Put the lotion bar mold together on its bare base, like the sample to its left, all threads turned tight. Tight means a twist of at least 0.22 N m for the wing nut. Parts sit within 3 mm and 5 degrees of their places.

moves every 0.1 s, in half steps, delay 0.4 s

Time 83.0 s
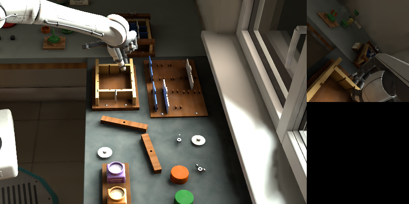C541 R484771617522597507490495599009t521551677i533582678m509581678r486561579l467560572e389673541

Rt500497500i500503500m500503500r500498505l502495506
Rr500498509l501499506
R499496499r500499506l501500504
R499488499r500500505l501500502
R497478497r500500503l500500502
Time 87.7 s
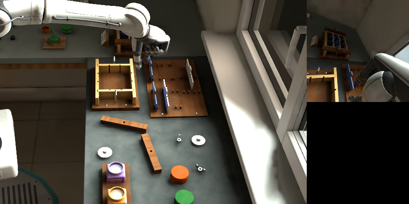C541 R505751597493599507556498583014t522538677i522585679m509561606r486557594l470555584e396675537

R519498480507524507500t499502501i499505501m500500501r500500501l500500501
R519500477507524507500
R519500477509524505500i499503501
R519500477509526505500
R519500477509524505500
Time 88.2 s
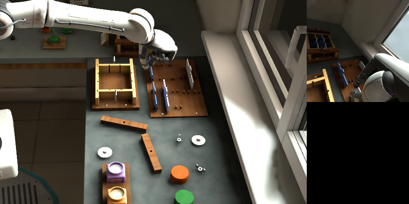C541 R511751592487598516574499567000t522549676i523579676m509562604r486558592l470556584e398675535

R521502475509524505500
R521506475510524504500
R521508475510524504500
R521510475510524504500
R522514477510524504500
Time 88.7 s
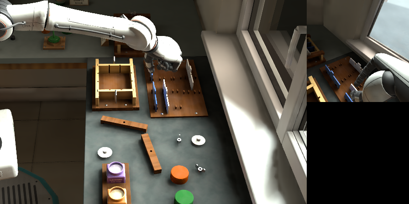C541 R517751587486595528588499548003t521548677i522583678m509562605r486557594l469555585e398675534

R519522477511526503500
R516528477510524501500
R511530483508520500500
R507530490507518501500
R503526494504514501500
